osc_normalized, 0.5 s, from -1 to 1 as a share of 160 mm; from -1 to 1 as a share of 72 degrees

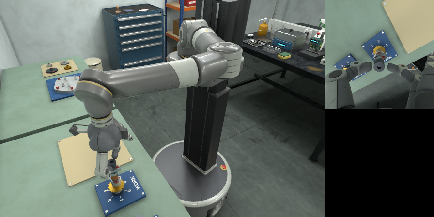R 661 214 1004, -1 0 -100, -75 -66 0, 37, tips 0 -31 157, 30 124 158, 0 29 160, -30 119 162. Base. Camera 848 678 1551, -54 -62 -58, -75 66 -1

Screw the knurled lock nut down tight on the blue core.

[0.012, -0.004, -0.003, 0.003, 0.003, 0.774, 0.52, 0.000, 0.000, 0.000, 0.000, 0.000, 0.000, 0.000, 0.000, 0.000, 0.000, 0.015, -0.006, 0.000, 0.000, 0.000]
